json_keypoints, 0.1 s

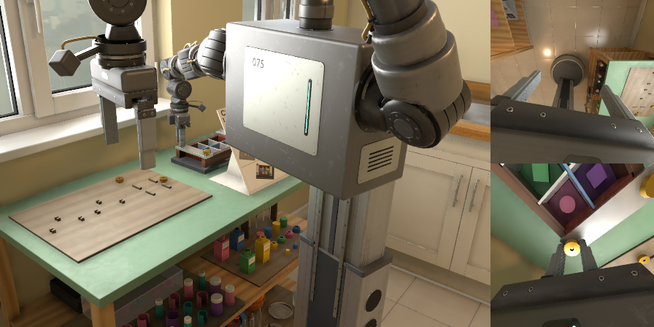R -130 -824 82, 0 0 -100, 26 97 0, 26. L 456 34 452, 0 0 -100, 0 -100 0, 110. Base. Camera 717 633 693, -58 -72 -38, -79 62 2
{"right": {"points": [-129.8, -824.8, 201.6, -135.6, -846.7, 81.5, -123.7, -801.9, 81.7]}, "left": {"points": [456.6, 34.3, 571.9, 456.4, -30.7, 451.9, 456.4, 99.3, 451.9]}, "base": [0.0, 0.0, 0.000]}

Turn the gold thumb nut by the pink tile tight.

{"right": {"points": [-131.3, -824.0, 201.3, -144.5, -837.3, 81.2, -118.1, -809.2, 81.4]}, "left": {"points": [456.2, 34.0, 572.2, 456.1, -31.0, 452.2, 456.1, 99.0, 452.2]}}
